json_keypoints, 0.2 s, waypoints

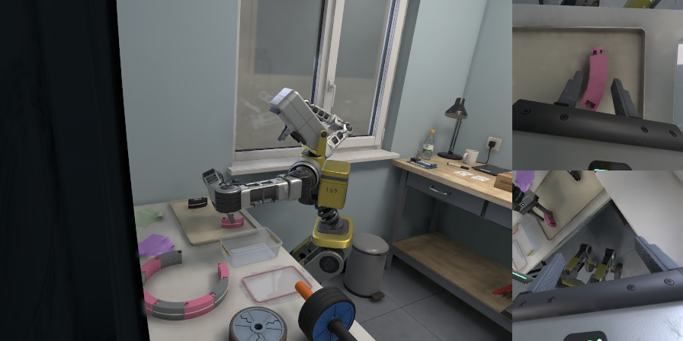R 240 -267 329, 38 40 -83, 37 -89 -26, 110. L 335 171 52, -38 -22 -90, -51 86 0, 45. Base. Camera -124 1368 705, 27 -91 -32, -95 -31 6
{"right": {"points": [193.6, -315.1, 429.0, 215.8, -208.7, 346.4, 263.5, -324.7, 312.1]}, "left": {"points": [381.1, 197.3, 160.1, 318.8, 198.8, 52.5, 351.8, 142.7, 52.4]}, "base": [0.0, 0.0, 0.000]}

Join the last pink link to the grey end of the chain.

{"right": {"points": [193.4, -314.5, 429.3, 216.0, -208.5, 346.4, 263.4, -324.7, 312.6]}, "left": {"points": [380.9, 197.4, 146.2, 318.8, 198.8, 38.5, 351.8, 142.7, 38.4]}, "base": [-0.2, 0.0, 0.000]}
